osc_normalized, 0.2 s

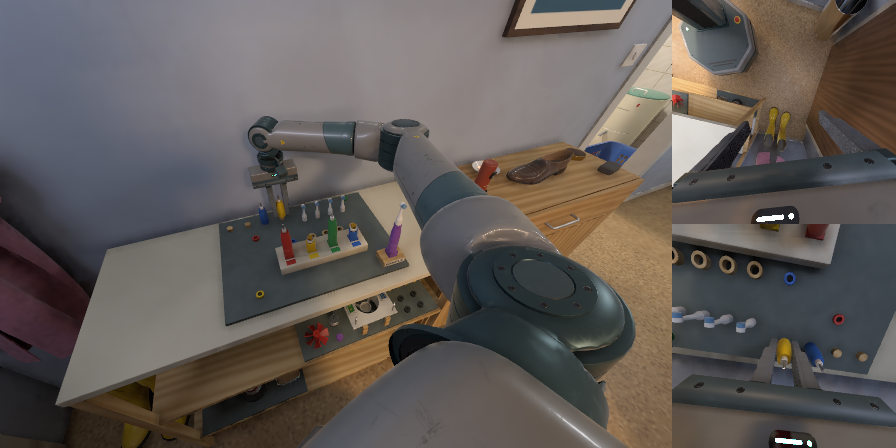R 684 -362 49, 1 -1 -100, 39 92 0, 25. L 471 480 256, 0 0 -100, 0 100 0, 128. Base. Head -44 44. Camera 115 -56 594, 51 -50 -70, -70 -72 0

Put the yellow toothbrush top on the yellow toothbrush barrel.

[-0.216, 0.032, 0.122, 0.008, 0.005, 0.283, 1.00, 0.000, 0.000, 0.000, 0.000, 0.000, 0.000, -1.00, 0.000, 0.000, 0.000, 0.000, 0.000]
